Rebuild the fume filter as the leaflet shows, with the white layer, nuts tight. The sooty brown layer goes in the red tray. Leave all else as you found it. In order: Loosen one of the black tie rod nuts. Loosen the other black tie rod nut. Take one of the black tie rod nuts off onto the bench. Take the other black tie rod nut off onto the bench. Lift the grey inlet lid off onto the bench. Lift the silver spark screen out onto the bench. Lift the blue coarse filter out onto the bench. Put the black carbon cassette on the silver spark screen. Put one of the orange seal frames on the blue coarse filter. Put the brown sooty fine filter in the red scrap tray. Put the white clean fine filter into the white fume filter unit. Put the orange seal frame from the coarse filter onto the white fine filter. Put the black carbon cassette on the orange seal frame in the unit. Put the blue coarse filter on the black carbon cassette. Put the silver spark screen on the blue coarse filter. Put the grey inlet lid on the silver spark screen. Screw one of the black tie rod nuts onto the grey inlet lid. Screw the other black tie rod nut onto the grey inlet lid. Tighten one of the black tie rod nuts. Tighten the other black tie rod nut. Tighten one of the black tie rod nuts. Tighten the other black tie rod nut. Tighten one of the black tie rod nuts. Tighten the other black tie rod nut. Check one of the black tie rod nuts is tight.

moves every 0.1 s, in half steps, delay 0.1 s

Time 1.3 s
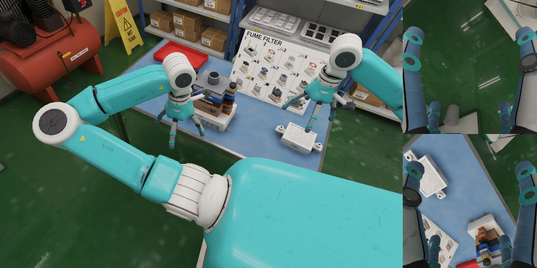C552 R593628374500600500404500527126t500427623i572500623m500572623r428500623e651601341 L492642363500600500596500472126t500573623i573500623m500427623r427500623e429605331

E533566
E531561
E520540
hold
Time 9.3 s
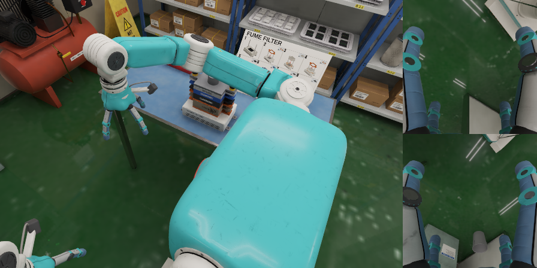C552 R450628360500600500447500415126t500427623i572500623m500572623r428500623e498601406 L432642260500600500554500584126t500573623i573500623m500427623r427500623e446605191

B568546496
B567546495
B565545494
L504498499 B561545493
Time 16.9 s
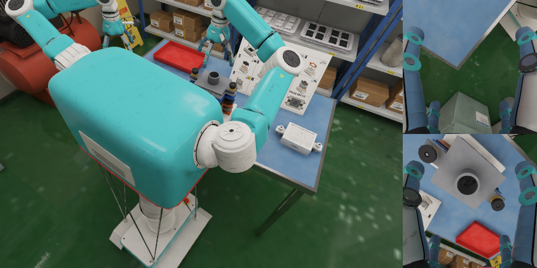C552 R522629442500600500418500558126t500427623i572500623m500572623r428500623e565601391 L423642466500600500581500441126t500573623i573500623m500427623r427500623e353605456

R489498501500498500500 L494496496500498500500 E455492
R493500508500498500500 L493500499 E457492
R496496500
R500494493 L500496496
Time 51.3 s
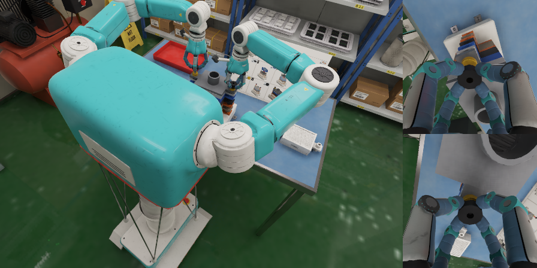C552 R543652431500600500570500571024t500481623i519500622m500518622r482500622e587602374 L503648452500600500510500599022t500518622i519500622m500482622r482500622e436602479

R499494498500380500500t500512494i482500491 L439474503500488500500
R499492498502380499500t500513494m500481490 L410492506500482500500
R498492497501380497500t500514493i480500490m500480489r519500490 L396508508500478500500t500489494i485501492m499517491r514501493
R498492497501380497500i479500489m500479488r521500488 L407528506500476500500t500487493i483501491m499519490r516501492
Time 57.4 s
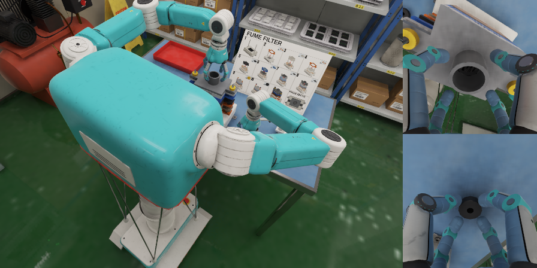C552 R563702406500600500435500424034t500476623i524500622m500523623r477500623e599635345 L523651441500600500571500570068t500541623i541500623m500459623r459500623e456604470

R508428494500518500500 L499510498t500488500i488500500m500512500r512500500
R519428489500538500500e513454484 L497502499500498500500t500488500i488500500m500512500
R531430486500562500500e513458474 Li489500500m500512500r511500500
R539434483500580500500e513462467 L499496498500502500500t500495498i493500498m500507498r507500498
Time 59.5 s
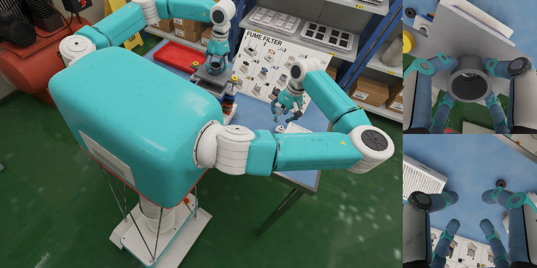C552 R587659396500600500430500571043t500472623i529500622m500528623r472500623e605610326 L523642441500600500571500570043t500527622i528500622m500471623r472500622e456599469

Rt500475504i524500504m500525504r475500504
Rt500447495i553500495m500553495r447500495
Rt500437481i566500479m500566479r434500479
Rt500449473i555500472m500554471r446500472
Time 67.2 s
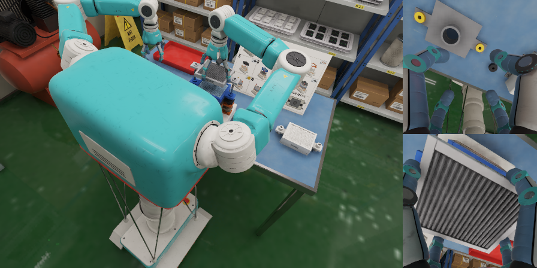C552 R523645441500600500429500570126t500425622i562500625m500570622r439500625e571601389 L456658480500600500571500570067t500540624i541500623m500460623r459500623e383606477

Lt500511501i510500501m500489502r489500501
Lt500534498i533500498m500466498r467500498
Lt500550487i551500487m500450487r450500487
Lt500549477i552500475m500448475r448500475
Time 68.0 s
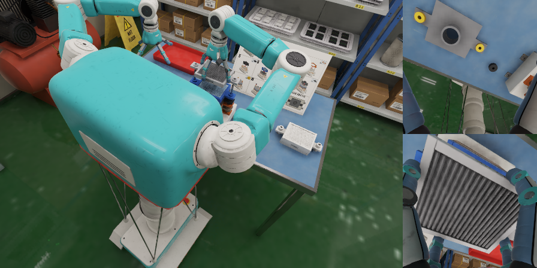C552 R523646441500600500429500570126t500425622i562500625m500570622r439500625e571601389 L456658480500600500571500570126t500604600i604500601m500396601r398500602e383606477

R512496499t500517504i474499501m501465503r525499501 L505490494t500498502i497500503m500504504r502500502
R527496501 L516480489t500488510i490500509m500512511r511500509
R554496504 L536464478500502500500t500489509i491500507m500511509r510500508
R577496505 L552452469t500494503i495500503m500505503r506500504
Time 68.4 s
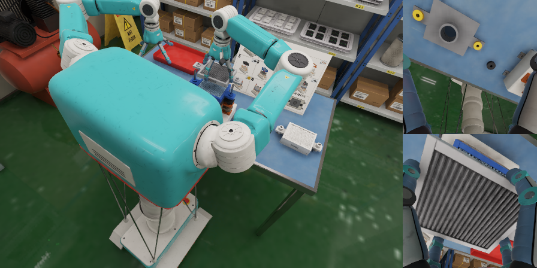C552 R527646442500600500429500570126t500425621i562500625m500570622r439500625e572601388 L458656479500600500571500570126t500595610i596500609m500404609r404500609e384606478

R595496507 L568448461501504502500i500500499m500500498r500500499
R605498508 L578450454t500502497i502500497r498500497
R609496507t500517505i473499501m501465503r525499501 L586458448500502500500t500494504i514500486m500487487r486500486
R608496508i473499501m501465503r525499501 L587470447t500494504
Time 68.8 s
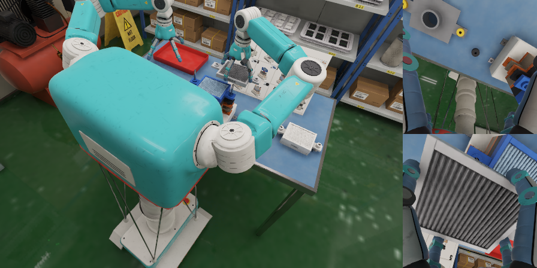C552 R548646443500600499429500570126t500425621i562500625m500570622r439500625e580602381 L473646470500600501573500569126t500592610i591500613m500408611r410500614e400604482

R608498508502502499500i474499501m501465503r525499501 L589482446500502500500t500496503i512500488m500492493
R605504508i474499501m501465503r525499501e520502479 L592490446t500496502i502500498m500512510r497500498
R591530505i474499501m501465503r524499501e516512484 L593494445500502500500i500500499m500503504r498500498
R571560504i474499501m501465503r524498501e512526489 L593496445i490500508m500510508r508500506
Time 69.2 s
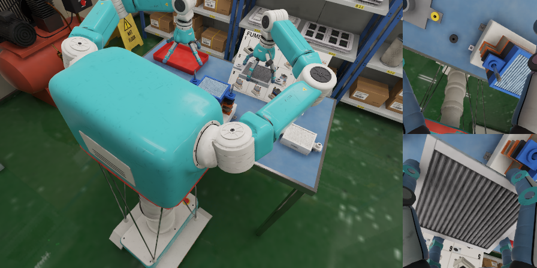C552 R571647445500600500429500571126t500425621i562500625m500570622r439500625e585603376 L493643459499600500573500568126t500586615i602500603m500403607r399500604e423603482

R541586503i474498501m501465503r524498501 L592498446i488500509m500509506r512500509
R514600500i474498501m501465503r524498501 L590498448499502498500i487500509m500506504r512500509
R502606499i474498501m501465503r524498501 L584496449i495500503m500499497
R497606499i474498501m501465503r524498501 L571496456i496500502m500494494r504500502
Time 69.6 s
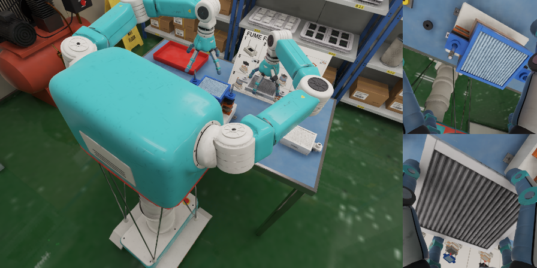C552 R579667446500600500429500571126t500425621i562500625m500570622r439500625e587611374 L513643447499600500574501567126t500584615i588500613m500412616r410500612e444602476

R497604499i474498501m501465503r524498501 L549498469i497500502m500499497r502500501
R497602499i474498501m501465503r524498501 L530498480t500502499i499500501m500502501r502500502
R499592498i474498501m501465503r524498501 L513498491t500496502i491500505m500504503r511500506
R499578498i474498501m501465503r524498501e485538506 Lt500500501i499500501m500502501r502500502
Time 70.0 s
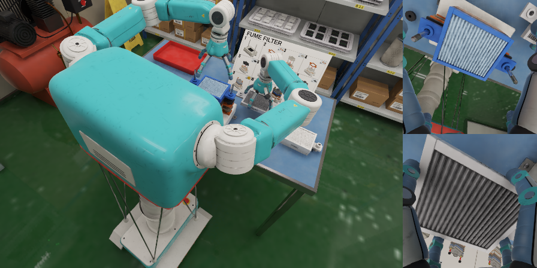C552 R579690446500600500429500571126t500425621i562500625m500570622r439500625e585624375 L523643441499600500574500567126t500585615i586500615m500410613r413500615e456601469

R499560498i474498501m501465503r524498501e486528505 Lm500502501
R499546498i474498501m501465503r524498501e488524504 Lm500504502r497500498
R499532498i474498501m501465503r524498501e491518504 Lm500503502
R499518498i474498501m502465503r524498501
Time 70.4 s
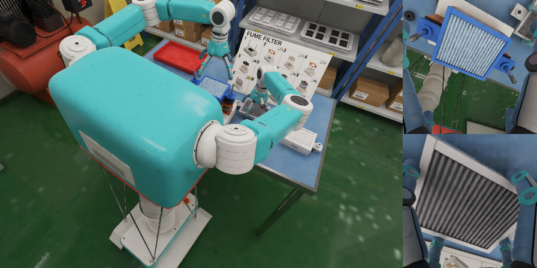C552 R579703446500600500429500571126t500425621i562500625m500570622r439500625e582631376 L523643441500600500574500567126t500585616i584500616m500414615r416500616e456601469

R499506498i474498501m502465503r524498501
Ri474498501m502465503r524498501
Ri474497501m502465503r524497501
Ri474497501m502465503r524497501
Rt500513504i480498502m501473504r518498502 L499498498
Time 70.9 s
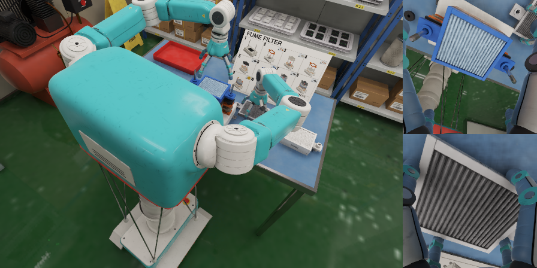C552 R579705446500600500429500571126t500425621i562500625m500570622r439500625e581632376 L523643441500600500574500567126t500585616i584500616m500415616r415500616e456601469

Rt500504501i493499501m500491502r506499501 L499508498
Rt500499500i501500500m500501500r499500500 L499522498
Rt500498500i502500500m500502500r498500500 L499544498
Rt500497500i503500501m500503501r497500501 L499562498500502500500
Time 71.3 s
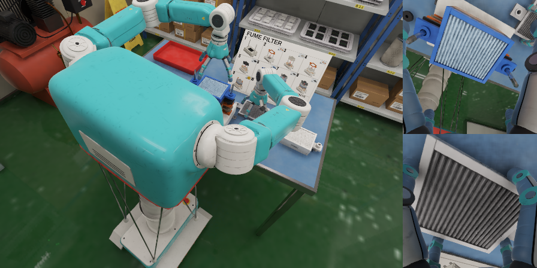C552 R579705446500600500429500571126t500423621i564500624m500572622r437500625e581632376 L523646441500600500574500567126t500585616i584500616m500415616r415500616e456602469

Rt500496499i504500501m500503500r496500501 L499566498
R499496498t500491495i514500495m500510495r485500495 L500560500
R499488498500504500500t500492493i516500491m500511493r483500491 L499552498
R499480498500506500500t500496496i514500492m500508494r485500491 L499542498
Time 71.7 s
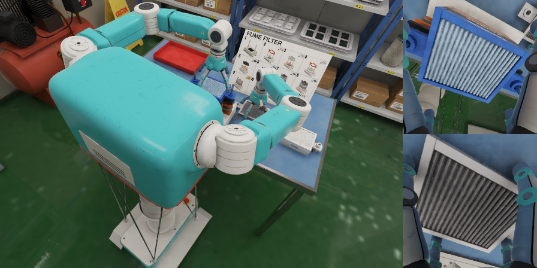C552 R579705446500600500430500571126t500416618i573500623m500579620r428500624e581632376 L523660441500600500575500566126t500585616i584500616m500415616r415500616e456610470

R499466498500506500500t500500499m500504497 L499532498
R499458498500506500500i505500497r495500497 L499522498t500494504i496500503m500504503r503500503
R499448498 L499512498502494499500t500487507i488500507m500512507r511500507
R499446498 L499502498502490499500t500487506i488500507m500512507r512500507
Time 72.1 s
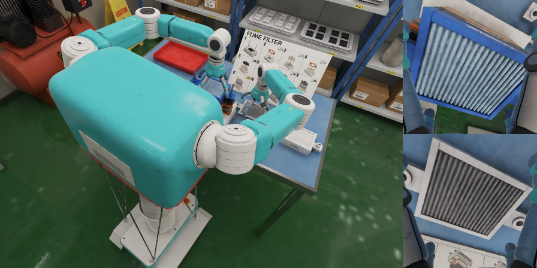C552 R579698446500600500433500574126t500415615i584500616m500585616r416500616e583630375 L523667441500600500575500567126t500582618i583500617m500417617r416500617e456614470

R499454498 L499496498500492500500t500489504i487500505m500512505r514500505
R499472498 Lt500494501i498500500m500511502r513500502
R499484498 Li502500499m500511501r499500500
Lt500498500i503500499m500505500r497500499
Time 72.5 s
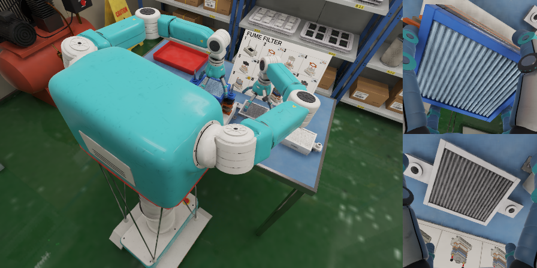C552 R579690446500600500433500574126t500415616i585500616m500585616r415500616e585625375 L523667441500600500572500570123t500568623i576500621m500432623r427500621e456614470

Lt500496500i502500499m500505500
Lt500492500i502500499m500505500r497500499
Lt500499502i493500503m500508502r505500503
Lt500494503i483500507m500517503r516500506
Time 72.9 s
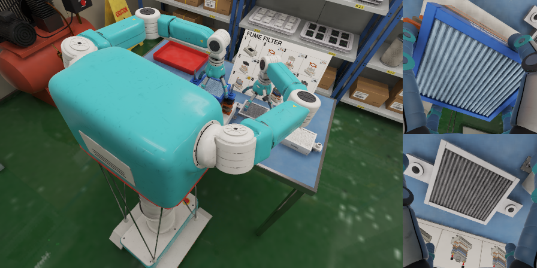C552 R579690445500600500433500574126t500415616i585500616m500585616r415500616e585625375 L523667441500600500572500570113t500563623i579500620m500437623r423500620e455614470

Lt500487503i472500507m500528501r527500507
Lt500484502i472500506m500530500r528500506
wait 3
Lm500530500
L500492500
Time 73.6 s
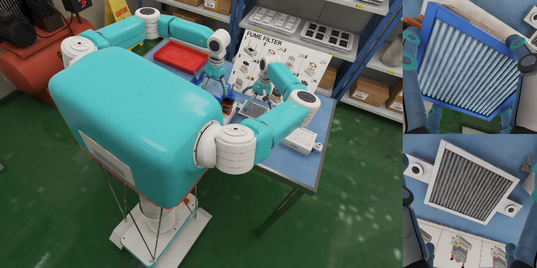C552 R579690445500600500433500574126t500415616i585500616m500585616r415500616e585625375 L523667441500600500571500570110t500562625i573500622m500439624r427500623e455614470

L500482500
L500474500
L500466500
L499450498
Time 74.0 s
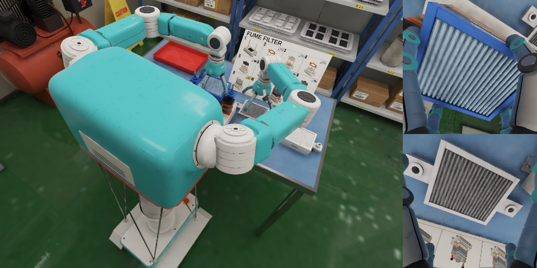C552 R579690445500600500433500574126t500415616i585500616m500585616r415500616e585625375 L523664441500600500571500570110t500562625i573500622m500439624r427500622e456613470

L499436498
L499430498
L499432498
L499446498
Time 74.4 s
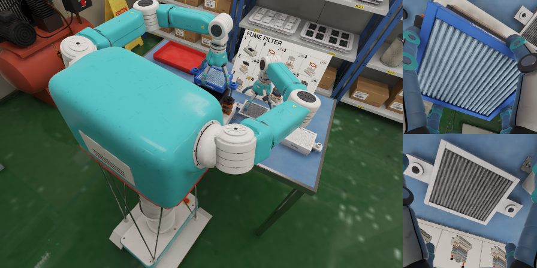C552 R579690446500600500433500574126t500415616i585500616m500585616r415500616e585625375 L523651441500600500571500570110t500562625i573500622m500439624r427500623e456606470

L499464498
L499480498
hold
hold
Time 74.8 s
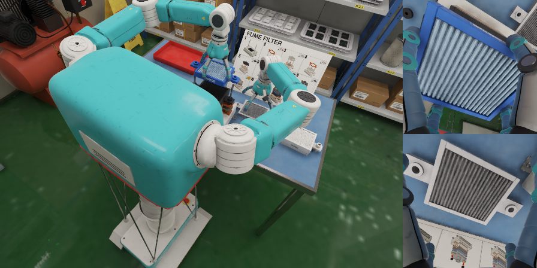C552 R579690446500600500433500574126t500415616i585500616m500585616r415500616e585625375 L523645441500600500571500570110t500562625i573500622m500439624r427500623e456602469

hold
R499486498 L493498507
R499470498 L486498522
R498446501 L474498547500498500500
R497426499 L466496567500496500500
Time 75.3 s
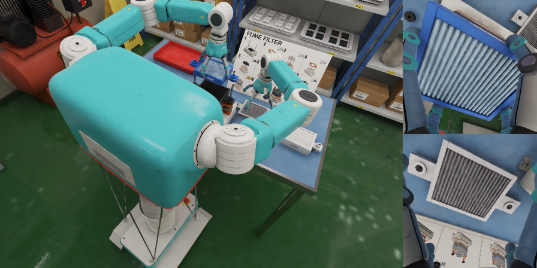C552 R579686445500600500433500574126t500415616i585500616m500585616r415500616e585624375 L521645445500600500571500570110t500562625i573500622m500439624r427500623e454602470

R497404499e507450500 L459496584500494500500
R498394497e508440497 L454496595500494500500
R491392497 L452496599502492499500
R482396495 L450496597502492499500i474499506r526499505
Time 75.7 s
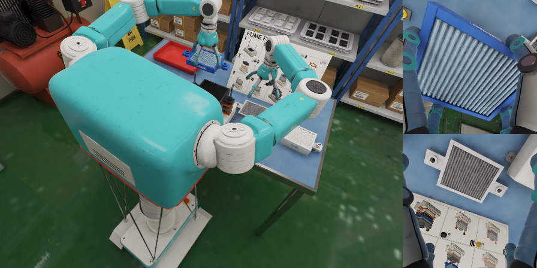C552 R578666446500600500433500574126t500415616i585500616m500585616r415500616e587614374 L513646464500600500568500573110t500562625i573500622m500439624r427500623e443602476

R459404497 L452496596500494500500i474499506r526499505
R435420494 L455506594500494500500i474499506r525499505
R414446491 L461534580500492500500i474499505r525499505
R400472489 L468562563500490500500i474499505r525499505
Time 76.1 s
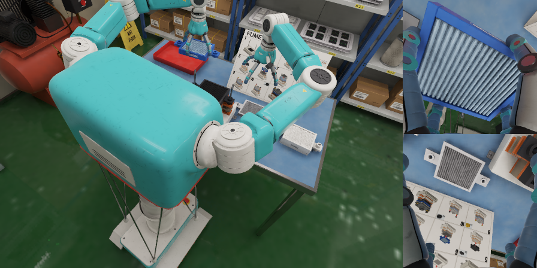C552 R568648445500600500433500574126t500415616i585500616m500585616r415500616e586604375 L503647485500600500564500577110t500562625i573500622m500439624r428500622e432603480

R393488489 L482586537503488501500i474499506r525499506
R393494489e474494525 L493600515503488501500i474499506r525499506
R393496489e469494529 L498604501500490500500i474499506r525499506
R396498489e464496532 L499606498500490500500i474499506r526498506
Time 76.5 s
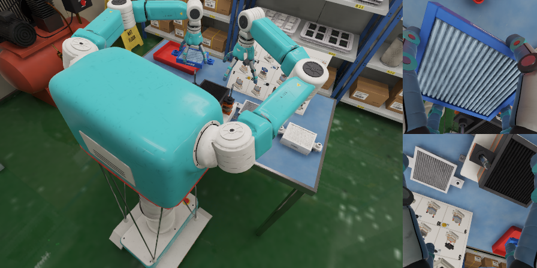C552 R546646443501600500433500574126t500415616i585500616m500585616r415500616e581602380 L500667492500600500558500582110t500562625i573500622m500439624r427500622e428612481

R404498491e463494531 L499606498502490499500i474498506r526498505
R417498492e465494527 L499604498502490499500i474498506r526498505
R438498492e471502522 L499592498500492500500i474498506r525498505
R462498494e484500511 L500578500500492500500i474498506r525498505
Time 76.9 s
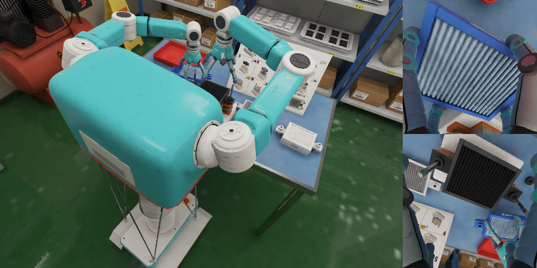C552 R526646442500600500433500574126t500415616i585500616m500585616r415500616e573601387 L500690491500600500552500585110t500562625i573500622m500439624r428500622e428624480

R483498497e492498506 L500560500i474498506r525498506
Re498502501 L499548498i474498506r525498506
R499496498 L499530498i474498506r525498506
L498520497i474498506r525498506
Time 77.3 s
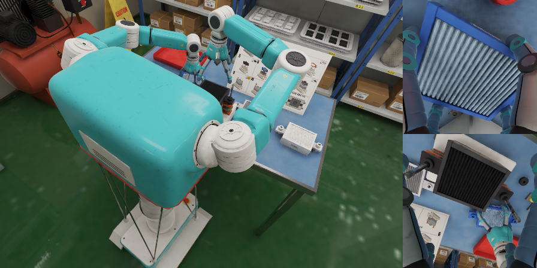C552 R523646442500600500433500574126t500415616i585500616m500585616r415500616e571601389 L500703491500600500550500587110t500562625i573500622m500439624r427500622e430631478

L500506500i474498506r526498505
Li474498506r526498505
Li474498506r526498505
Li474498506r525498505
R499500498 Lt500490501i481499505m500523501r519499505
R499510498 Lt500497500i494500502m500508501r506500502
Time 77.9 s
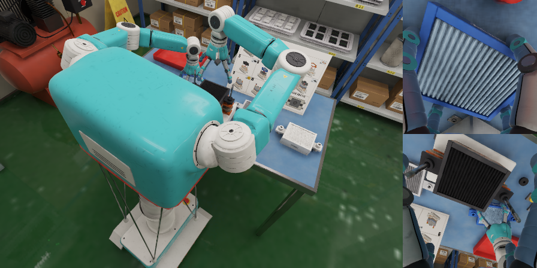C552 R523646442500600500433500574126t500415616i585500616m500585616r415500616e571601389 L500705491500600500550500587110t500562625i573500622m500439624r428500622e431633478

R499524498 Lt500501500i501500500m500499500r499500500
R499548498 Lt500502500i502500500m500498500r498500500
R499568498 Lt500503501i503500500m500497501r497500500
R499576498 Lt500504501i503500499m500496501r497500499
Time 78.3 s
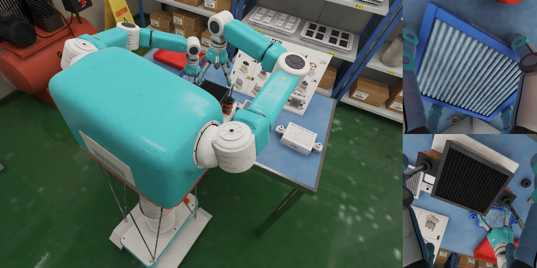C552 R523652442500600500433500574126t500415616i585500616m500585616r415500616e571604389 L500705491500600500550500587114t500564625i576500621m500437623r425500622e431633478

R499574498 L499496498t500514495i510500494m500484495r490500493
R499560498 L499488498500504500500t500517491i512500491m500482492r489500492
R499546498 L499478498500506500500i508500494r493500495
R499534498 L499466498500506500500i501500498m500492495r498500498
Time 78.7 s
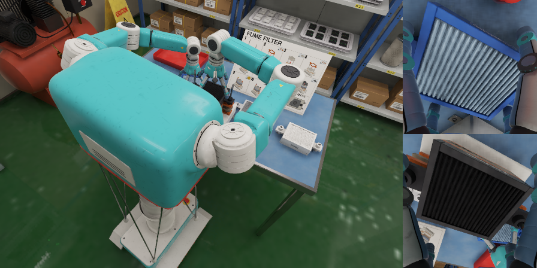C552 R523668442500600500433500574126t500415616i585500616m500585616r415500616e572614389 L500704491500600500551500586126t500577621i584500617m500424621r417500617e430633478

R499526498500498500500t500506504i496500503m500496503r505500503 L499458498500506500500t500503498i498500501
R499512498500494500500t500514507i488500507m500488507r513500507 L499450498m500498499
R499502498500490500500t500513507i488500507m500488507 L499446498t500501499
Rt500510504i488500505m500488505r511500505 L499454498
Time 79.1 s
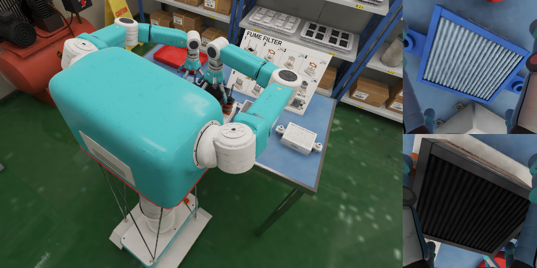C552 R523674442500600500432500573126t500421619i581500618m500581618r420500618e571617389 L500696491500600500554500584126t500584616i585500615m500416616r416500615e429629479

Rt500497499i489500502m500499500r510500502 L501470497
Rt500494497i489500501m500501499r513500501 L499484498
Rt500499500i495500502m500496502r505500502
Rt500508503i487500504m500484506r513500504
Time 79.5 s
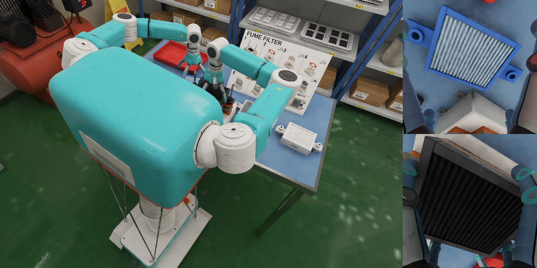C552 R523674442500600500429500571126t500423621i566500623m500577620r434500623e571617389 L500690491500600500554500584126t500585616i585500616m500415616r416500615e429625480

Rt500517505i477500504m500473507r522500504
Rt500517505i474500503m500471507r526500503
Rm500472506
hold
R501498497500500500500m500473506
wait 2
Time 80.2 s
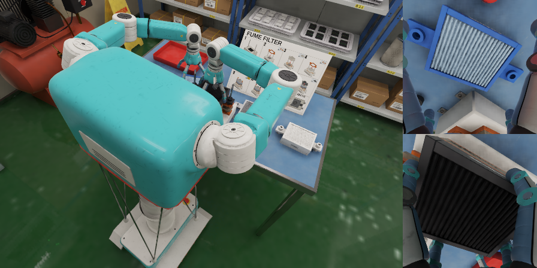C552 R523673442500600500429500571126t500426622i562500625m500573622r439500626e571617389 L500690491500600500554500584126t500585616i585500616m500415616r416500615e429625480

hold
R499498498
R499492498
R499482498
R500472500
R499464498
R499448498
